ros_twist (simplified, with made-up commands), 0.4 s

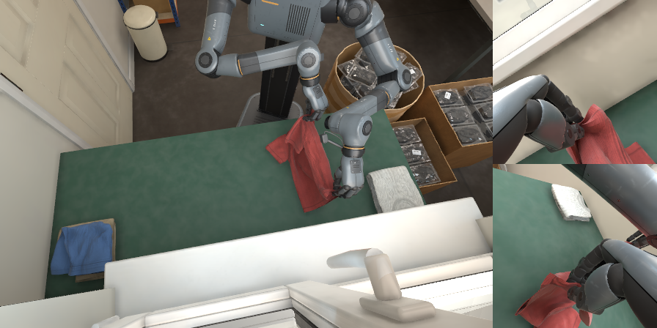R 358 191 175, 8 -15 -99, 50 86 -10, 0, tips 15 44 121, 24 56 125, 6 56 124, -13 50 121. L 624 347 179, 26 -3 -97, -86 -46 -21, 0, tips 16 -40 122, 24 -53 125, 6 -51 125, -13 -48 121. Base. Camera 940 134 974, -36 -11 -93, -33 94 1

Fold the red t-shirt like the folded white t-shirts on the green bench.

right_twist: {linear: {x: -0.045, y: 0.086, z: -0.061}, angular: {x: -0.03, y: -0.03, z: -0.02}}
right_gripper: {position: 0.000}
right_thumb: {thumb_x: 0.000, thumb_y: 0.000, thumb_z: 0.000}
right_index: {index_x: 0.000, index_y: 0.000, index_z: 0.000}
right_middle: {middle_x: 0.000, middle_y: 0.000, middle_z: 0.000}
right_ring: {ring_x: 0.000, ring_y: 0.000, ring_z: 0.000}
left_twist: {linear: {x: -0.044, y: 0.087, z: -0.061}, angular: {x: -0.07, y: 0.07, z: -0.02}}
left_gripper: {position: 0.000}
left_thumb: {thumb_x: 0.000, thumb_y: 0.000, thumb_z: 0.000}
left_index: {index_x: 0.000, index_y: 0.000, index_z: 0.000}
left_middle: {middle_x: 0.000, middle_y: 0.000, middle_z: 0.000}
left_ring: {ring_x: 0.000, ring_y: 0.000, ring_z: 0.000}
cmd_vel: {linear: {x: 0.000, y: 0.000}, angular: {z: 0.000}}
